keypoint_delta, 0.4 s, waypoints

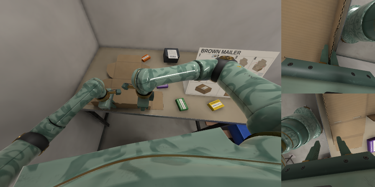R 14 463 215, 0 100 1, 8 -1 100, 50. L -168 552 245, 21 98 1, -7 2 -100, 3. Base. Camera 1359, 0 85 52, 100 0 0

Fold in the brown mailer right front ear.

R504501490500500497500501497 L500506500500500504499500495 B500500500
